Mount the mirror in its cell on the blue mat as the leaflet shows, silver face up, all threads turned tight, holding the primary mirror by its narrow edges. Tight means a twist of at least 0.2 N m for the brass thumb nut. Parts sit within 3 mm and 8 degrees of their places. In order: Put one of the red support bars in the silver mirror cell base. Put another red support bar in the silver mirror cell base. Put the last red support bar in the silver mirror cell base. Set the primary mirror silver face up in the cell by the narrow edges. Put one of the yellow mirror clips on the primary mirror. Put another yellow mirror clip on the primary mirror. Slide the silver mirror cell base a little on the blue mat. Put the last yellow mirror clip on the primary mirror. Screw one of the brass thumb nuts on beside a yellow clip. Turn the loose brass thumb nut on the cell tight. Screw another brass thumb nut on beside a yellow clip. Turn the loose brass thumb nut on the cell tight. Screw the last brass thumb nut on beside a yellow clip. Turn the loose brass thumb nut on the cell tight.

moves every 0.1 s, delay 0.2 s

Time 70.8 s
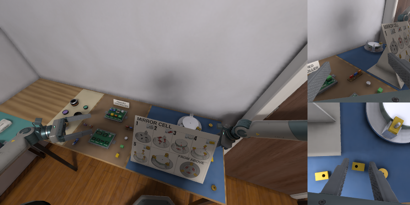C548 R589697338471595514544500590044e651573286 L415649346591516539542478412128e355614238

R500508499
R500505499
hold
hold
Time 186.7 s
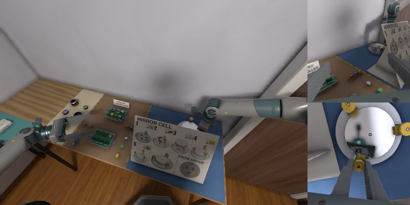C548 R573685349500600500572500569024e634576306 L415649346591516539542478412128e355614238

R500499499500569500500
R500499499500569500500
R500499499500569500500
R500499499500569500500e500512495
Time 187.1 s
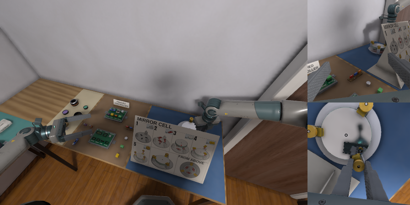C548 R573685349500600500600500498024e635580304 L415649346591516539542478412128e355614238

R500499499500569500500
R500499499499569500500
R500499499499569500500e499511496
R500499499499569500500
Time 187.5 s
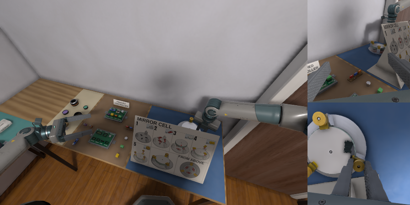C548 R573685349500600500570500429024e636584302 L415649346591516539542478412128e355614238

R500499499500569500500
R500499499500562500510
R500499499500526500508
R501500499500484500500e498495505
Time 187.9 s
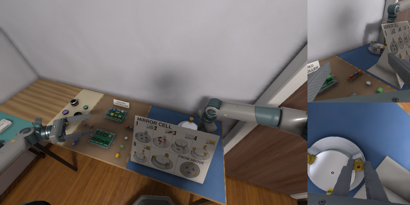C548 R573685349500600500501500400029e636588299 L415650346591516539542478412128e355614238

R501500499500451500500
R501500499500436500500
R501499499500432500500
R501499499500431500500e497489508
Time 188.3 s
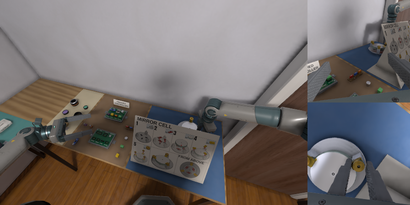C548 R573685349500600500532500405032e636586301 L415649346591516539542478412128e355614238

R501499499500431500500
R500499499500431500500
R500499499500431500500e496488509
R500499499500431501500
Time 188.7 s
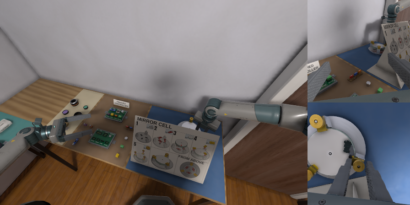C548 R573686349500600500589500455032e635582303 L415649346591516539542478412128e355614238

R501499499500431501500
R501499499500431501500e497487508
R501499499500431500500
R500499499500431500500
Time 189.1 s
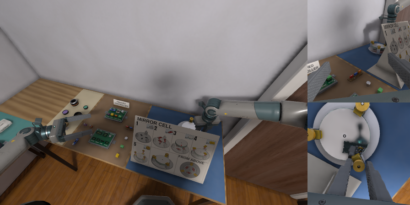C548 R573685349500600500595500531032e635578305 L415649346591516539542478412128e355614238

R500499499500431500500
R501499499500431501500e496488507
R501499499500431501500
R501500499500439501468
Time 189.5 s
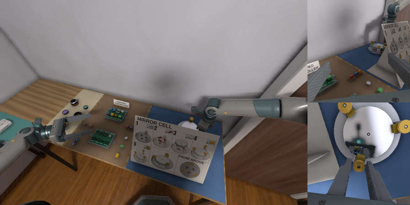C548 R573685349500600500546500589032e634575307 L415649346591516539542478412128e355614238

R500500499500475500500
R500500499500516500500e499503500
R500500499500549500500
R500500499500564500500
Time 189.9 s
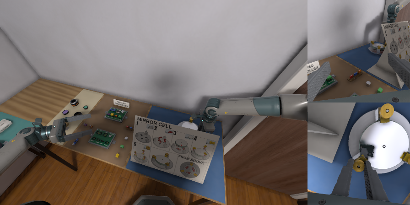C548 R573686349500600500508500600024e633573308 L415650346591516539542478412128e355614238

R501500499500568500500e502511495
R501500499500569500500
R500500499500569500500
R500500499500569500500
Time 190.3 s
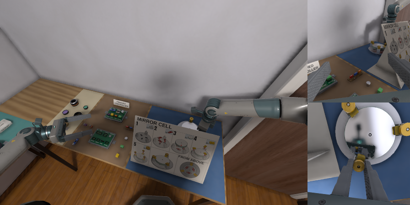C548 R573686349500600500572500569024e634576307 L415650346591516539542478412128e355614238

R500500499500569500500e501512495
R500500499500569500500
R500500499500569500500
R500500499500569500500
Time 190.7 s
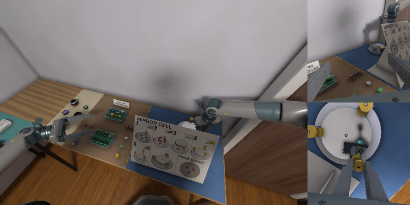C548 R573685349500600500600500498024e635580304 L415649346591516539542478412128e355614238

R500500499500569500500e500512495
R500500499500569500500
R500500499499569500500
R500500499499569500500
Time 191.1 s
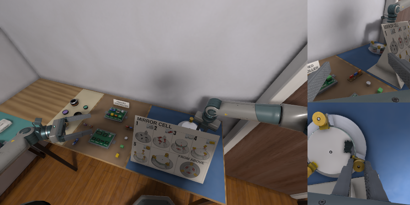C548 R573685349500600500570500429024e636584302 L415649346591516539542478412128e355614238

R500500499499569500500e498512496
R500500499500565500500
R500500499500547500500
R500500499500526500500
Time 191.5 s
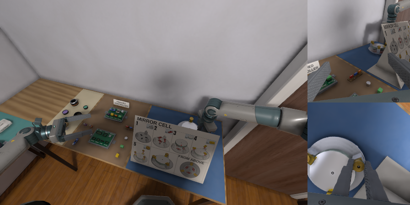C548 R573685349500600500500500400024e636588300 L415649346591516539542478412128e355614238

R500500499500510500500
hold
hold
hold
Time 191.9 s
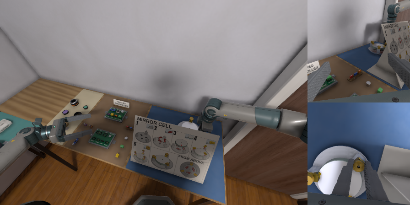C548 R573685349500600500477500403024e636589299 L415649346591516539542478412128e355614238

R500500499500478500510
R500500499500457500508
R501499500500439500500e498488508
R501499499500433500500
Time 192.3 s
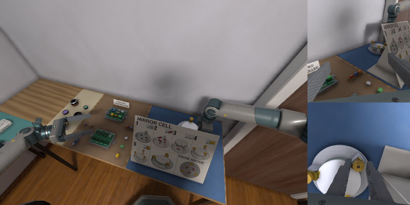C548 R573686349500600500496500400032e636588300 L415649346591516539542478412128e355614238

R501498500500432500500
R501499499500431500500e498487508
R501499499500431500500
R500499499500431501500
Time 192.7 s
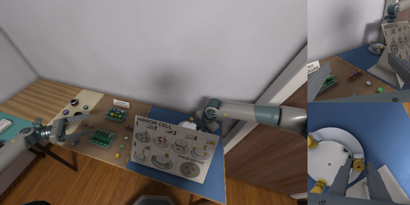C548 R573686349500600500566500424032e635584302 L415650346591516539542478412128e355614238

R500499499500431501500e497488508
R500499499500431501500
R501499499500431500500
R501499499500431500500e496489508
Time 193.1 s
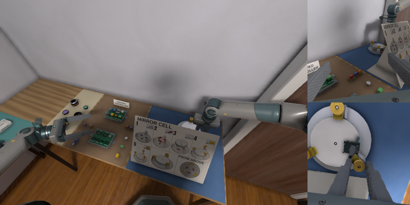C548 R573686349500600500600500493032e635580304 L415650346591516539542478412128e355614238

R501499499500432500500
R501499499500432501500e496487508
R500499499500431501500
R501499499500431501500
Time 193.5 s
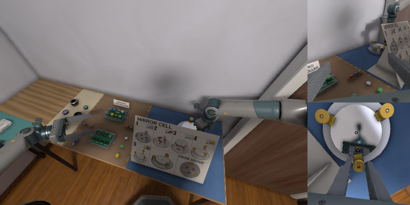C548 R573686349500600500576500564032e634577306 L415650346591516539542478412128e355614238

R500499499500431500500e495489508
R501499499500438500468
R500499499500474500500
R500499499500516500500
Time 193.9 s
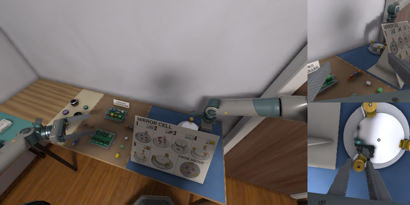C548 R573686349500600500510500599024e633573309 L415650346591516539542478412128e355614238

R500499499500550500500e502508496
R500499499500564500500
R500499499500568500500
R500499499500568500500e502510495
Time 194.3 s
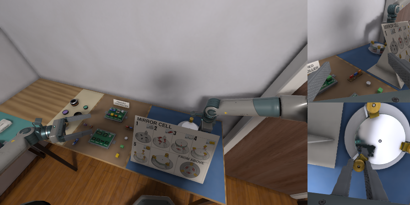C548 R573686349500600499541501591024e633574308 L415649346591516539542478412128e355614238

R500499499500569500500
R500499499500569500500
R500499499500569500500
R500499499500569500500e501511495
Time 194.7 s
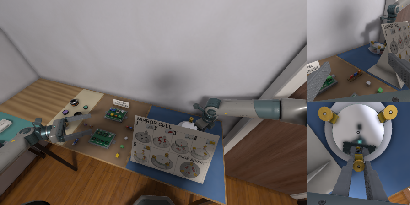C548 R573686349500600499593500536024e634578305 L415649346591516539542478412128e355614238

R500499499500569500500
R500499499500569500500
R500499500500569499500
R500499499500569499500e500511495
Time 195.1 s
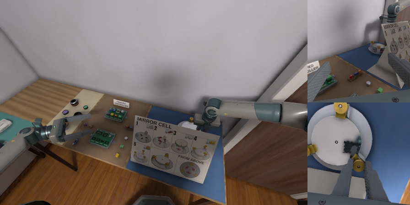C548 R573686349499600500592500460024e635582303 L415649346591516539542478412128e355614238

R500499499500569499500
R500499499500569500500
R500499499500569500500
R500499499500562500510e499511496
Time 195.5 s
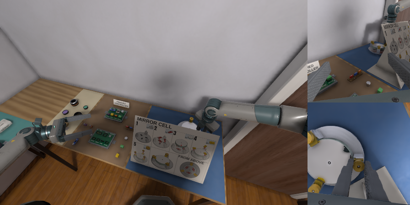C548 R573686349500600500538500407024e636586301 L415649346591516539542478412128e355614238

R500499499500526500508
R501500499500484500500
R501500499500450500500
R501500499500436500500e498487508
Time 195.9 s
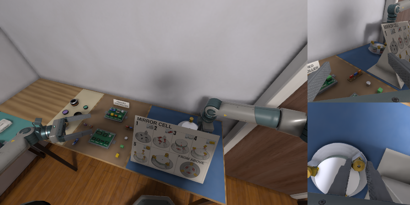C548 R573685349500600500498500400032e636588300 L415649346591516539542478412128e355614238

R501499499500432500500
R501499499500432500500
R500499500500431501500
R500499499500431501500e497488508
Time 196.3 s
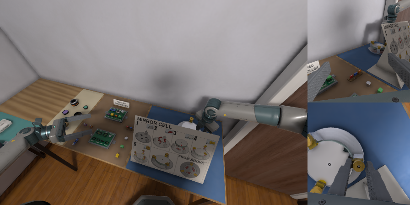C548 R573686349500600500565500424032e635584302 L415650346591516539542478412128e355614238

R500499499500431500500
R501499499500431500500
R501499499500431500500
R501500499500431501500e497488508
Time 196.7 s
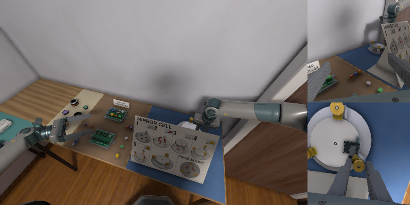C548 R573686349500600500600500492032e635580304 L415650346591516539542478412128e355614238

R501499499500431501500
R501499499500431500500
R501499499500431500500
R500499499500431500500e495488508
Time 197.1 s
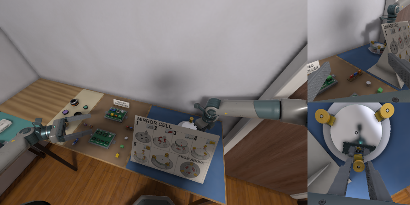C548 R573685349500600500576500565032e634576306 L415649346591516539542478412128e355614238

R500499499500432501500
R500499499500439501468
R501499499500475500500
R501500499500516500500e499503500
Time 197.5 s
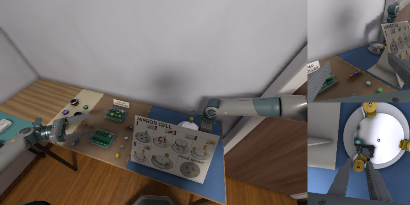C548 R573686349500600500510500599024e633573308 L415650346591516539542478412128e355614238

R501500499500549500500
R501500499500563500500
R501500499500568500500e502511495
R501500499500569500500
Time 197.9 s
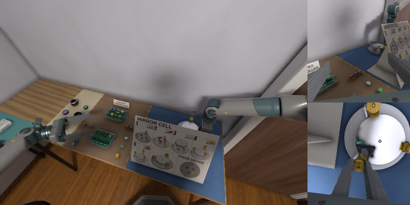C548 R573686349500600500541500591024e634574307 L415650346591516539542478412128e355614238

R501500499500569500500
R500500499500569500500
R500500499500569500500e501511495
R500500499500569500500
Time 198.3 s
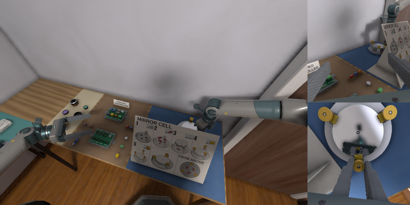C548 R573686349500600500596500527024e635578305 L415649346591516539542478412128e355614238

R500500499500569500500
R500500499500569500500
R500500499500569500500e500512495
R500500499500569500500
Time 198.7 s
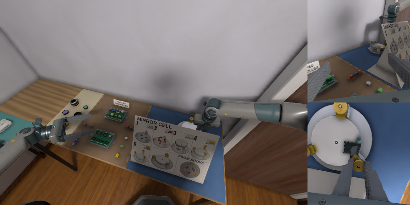C548 R573686349500600500592500460024e635582303 L415649346591516539542478412128e355614238

R500500499499569500500
R500500499499569500500
R500500499499569500500e499512495
R500500499500565500500
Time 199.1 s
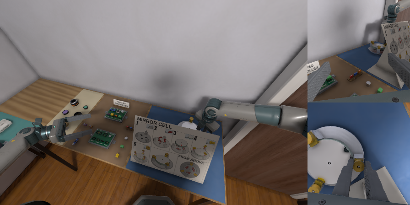C548 R573686349500600500537500407024e636586301 L415649346591516539542478412128e355614238

R500500499500547500500
R500500499500526500500
hold
hold
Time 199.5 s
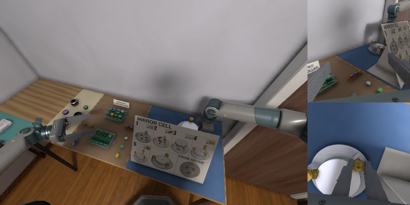C548 R573686349500600500480500402024e636589299 L415649346591516539542478412128e355614238

hold
hold
R500500499500479500510
R500500499500457500509e498491507
R500499500500439500500
